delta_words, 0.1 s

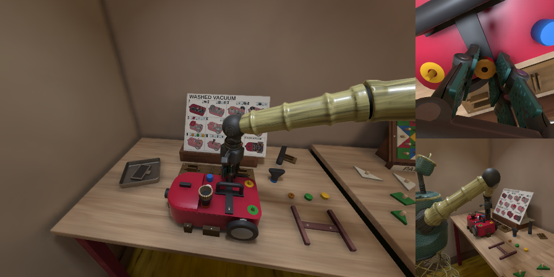R 96 467 469, 1 100 0, -69 1 72, 25. Base. Camera 625, 0 52 85, 100 0 0

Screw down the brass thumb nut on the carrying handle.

R left 1 cw 26 close 10 B500500500
